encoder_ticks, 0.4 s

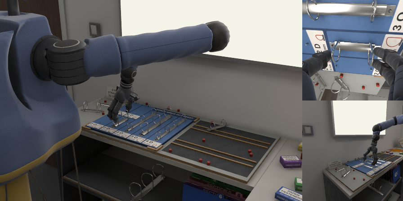R joints 96 35 -110 127 -56 -11 -1, 594 -17 856, 9 30 -95, -100 5 -8, 88, tips 0 -56 177, 15 54 178, -15 55 178. Torso joints 679. Base. Camera -735 -1113 1599, 77 52 -36, 56 -83 -1
3139,2451,795,3492,1414,1920,2035,88,0,-56,177,15,54,178,-15,55,178,679,0,0,2048

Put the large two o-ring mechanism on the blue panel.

3141,2450,796,3492,1412,1921,2037,95,0,-60,177,15,58,178,-15,58,178,679,0,0,2048
